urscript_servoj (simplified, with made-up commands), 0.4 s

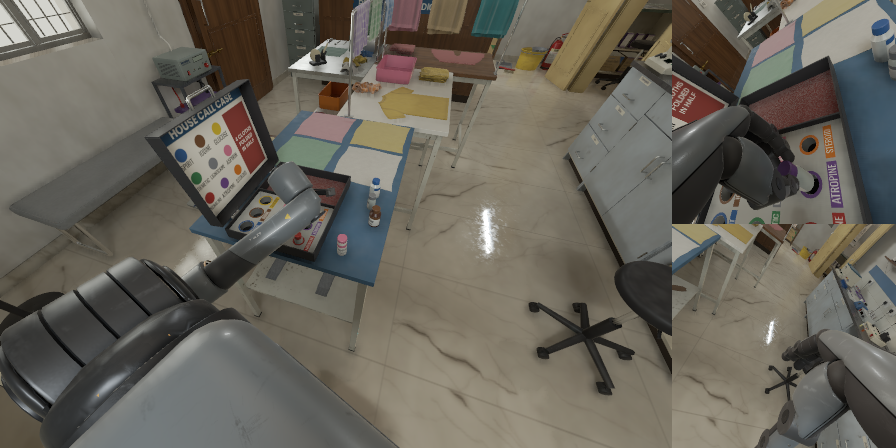R joints 69 137 -50 140 -70 55 -149, 377 -261 369, -1 -1 -100, 100 -1 -1, 96, tips 17 -13 122, 29 106 123, 6 107 125, -18 107 121. L joints -7 37 -2 120 7 -86 57, 485 424 103, 0 -1 -100, -74 -68 0, 13, tips 17 -33 123, 25 -63 124, 6 -62 124, -14 -42 56. Torso joints 685. Base. Head 35 49. Camera 114 45 637, 54 38 -75, 58 -82 0
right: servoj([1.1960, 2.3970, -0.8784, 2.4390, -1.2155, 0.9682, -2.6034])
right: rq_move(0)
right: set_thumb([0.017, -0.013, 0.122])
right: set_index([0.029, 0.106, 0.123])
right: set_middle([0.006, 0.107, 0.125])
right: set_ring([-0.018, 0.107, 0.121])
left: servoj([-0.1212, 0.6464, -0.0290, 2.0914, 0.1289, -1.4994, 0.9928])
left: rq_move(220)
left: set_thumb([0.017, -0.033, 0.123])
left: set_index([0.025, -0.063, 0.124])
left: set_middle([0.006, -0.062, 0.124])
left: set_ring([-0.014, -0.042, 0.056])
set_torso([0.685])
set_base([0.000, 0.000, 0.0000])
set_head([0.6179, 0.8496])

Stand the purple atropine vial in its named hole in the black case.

left: servoj([-0.1264, 0.6421, -0.0371, 2.0794, 0.1195, -1.4822, 0.9954])
left: rq_move(255)
left: set_thumb([0.018, -0.044, 0.120])
left: set_index([0.025, -0.058, 0.123])
left: set_middle([0.006, -0.057, 0.123])
left: set_ring([-0.013, -0.042, 0.056])
